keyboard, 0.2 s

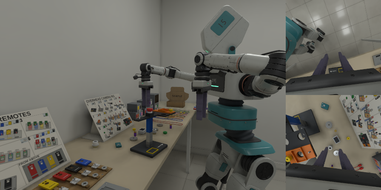R 22 211 1171, 2 100 0, -47 1 88, 46. L 269 191 759, 1 100 0, -59 0 -81, 45. Base. Camera 429, 0 12 99, 100 0 0

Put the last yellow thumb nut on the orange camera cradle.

R> a20 f6 w18 q15
